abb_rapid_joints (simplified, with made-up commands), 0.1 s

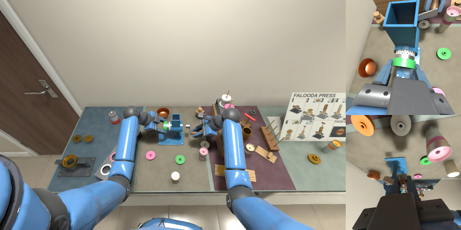R joints -6 21 87 36 -99 92, 566 -34 145, 4 58 -81, -97 -16 -17, 21. L joints 7 16 88 38 -88 -89, 597 144 122, 30 -58 -76, -95 -15 -26, 57. Torso joints 775. Base. Camera 107 12 844, 62 10 -77, 16 -99 0
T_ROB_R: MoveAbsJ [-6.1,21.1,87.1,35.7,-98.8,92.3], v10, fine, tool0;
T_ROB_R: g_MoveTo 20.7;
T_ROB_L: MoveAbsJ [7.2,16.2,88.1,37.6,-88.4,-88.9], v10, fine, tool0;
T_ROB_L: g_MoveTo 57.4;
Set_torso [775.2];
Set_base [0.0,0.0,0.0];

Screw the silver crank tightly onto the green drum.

T_ROB_R: MoveAbsJ [-6.3,21.0,87.4,35.5,-98.8,92.5], v20, fine, tool0;
T_ROB_R: g_MoveTo 0.0;
T_ROB_L: MoveAbsJ [5.9,16.2,88.2,37.4,-87.5,-87.9], v100, fine, tool0;
T_ROB_L: g_MoveTo 47.5;
Set_base [0.1,0.0,0.0];
